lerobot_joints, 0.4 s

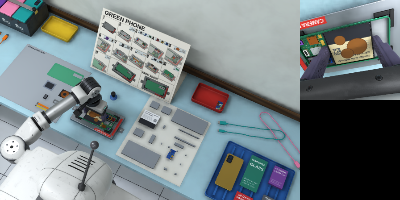R joints -94 94 81 117 82 96 156, 588 248 31, 0 0 -100, -1 100 0, 78. Torso joints 504. Base. Camera -81 -310 1627, 46 21 -86, 47 -88 4
{"j1.pos": -94.3, "j2.pos": 93.7, "j3.pos": 81.0, "j4.pos": 117.4, "j5.pos": 82.4, "j6.pos": 96.4, "j7.pos": 155.5, "grip.pos": 71, "t1.pos": 504.2, "forward.pos": 0.0, "left.pos": 0.0, "turn_left.pos": 0.0}

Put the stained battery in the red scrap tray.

{"j1.pos": -94.5, "j2.pos": 93.5, "j3.pos": 81.2, "j4.pos": 117.7, "j5.pos": 82.7, "j6.pos": 96.1, "j7.pos": 155.5, "grip.pos": 62, "t1.pos": 503.9, "forward.pos": 0.0, "left.pos": 0.1, "turn_left.pos": 0.0}
